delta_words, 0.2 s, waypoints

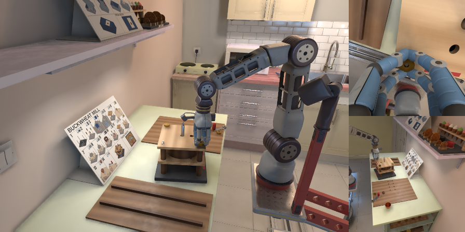R 122 549 892, 0 100 0, -14 0 99, 0, tips 20 -2 145, 18 4 146, -18 4 146, -18 -5 146. Base. Camera 746, 1 43 90, 100 -1 0

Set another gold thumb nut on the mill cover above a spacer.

R near 1 cw 31t498511494i500480489m500482490r500518491 B500500500
